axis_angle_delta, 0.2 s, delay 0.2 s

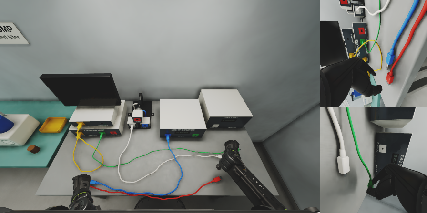R 389 -423 903, 3 -77 -64, 100 7 -2, 2, tips 13 28 105, 13 49 106, 6 37 53, -8 34 48, -18 34 43. L 224 388 904, 3 76 -65, -100 5 0, 17, tips 13 -19 104, 13 -60 105, 5 -36 62, -8 -34 56, -18 -33 50. Base. Head 0 50. Camera 128 0 1589, 65 0 -76, 0 -100 0

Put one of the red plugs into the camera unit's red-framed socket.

right position: -0.1 3.0 5.1; rotation: -0.07 0.26 0.96 19.1; gripper: 0.0; thumb: 0.3 2.0 -0.8; index: 0.4 -2.1 -0.9; middle: 0.0 0.1 -0.1; ring: -0.1 0.1 -0.1; little: 0.0 0.1 0.0
left position: 0.0 0.0 0.0; gripper: 1.7; thumb: 0.0 0.0 0.0; index: 0.0 0.0 0.0; middle: 0.0 0.0 0.0; ring: 0.0 0.0 0.0; little: 0.0 0.0 0.0
base: 0.0 0.0 0.0
